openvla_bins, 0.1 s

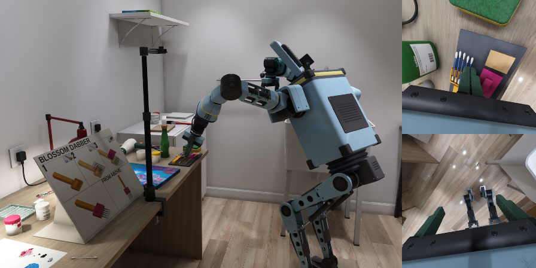R 418 -219 2028, 1 97 23, 78 -15 61, 110. L -79 105 1854, -39 86 33, 88 46 -15, 1. Base. Camera 556, -1 -97 -23

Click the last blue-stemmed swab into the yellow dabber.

128 128 128 128 128 128 255 128 129 128 128 128 128 1 128 128 128
